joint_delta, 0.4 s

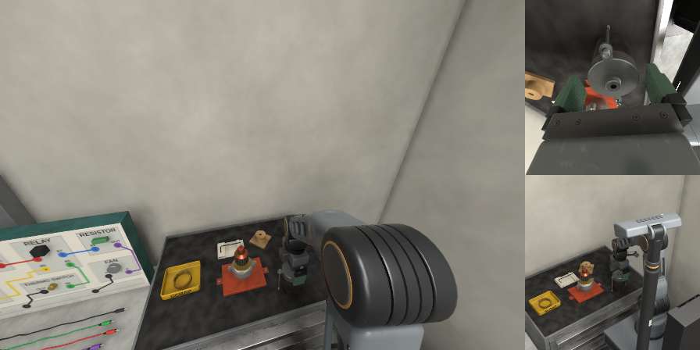R joints 11 4 127 0 49 -101, 390 -60 105, -1 1 -100, -100 0 1, 94. Torso joints 575. Base. Camera 28 143 673, 86 -23 -46, -25 -97 0

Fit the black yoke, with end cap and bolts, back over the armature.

R501552526500420501500 B500500500
